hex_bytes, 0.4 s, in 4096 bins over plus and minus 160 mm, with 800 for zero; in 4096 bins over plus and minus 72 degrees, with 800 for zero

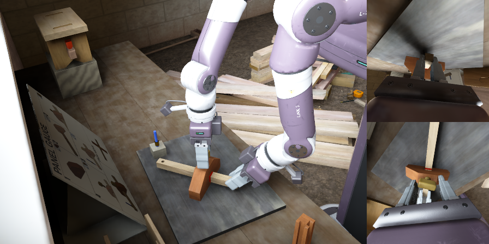R 3 571 653, -1 100 -1, 14 1 99, 54. L 74 630 617, -58 77 27, -43 0 -90, 19. Base. Camera 676, -5 58 82, 100 9 0

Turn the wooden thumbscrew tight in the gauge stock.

8018048017FB7FC48ADB1800800800800800800FFF800800800
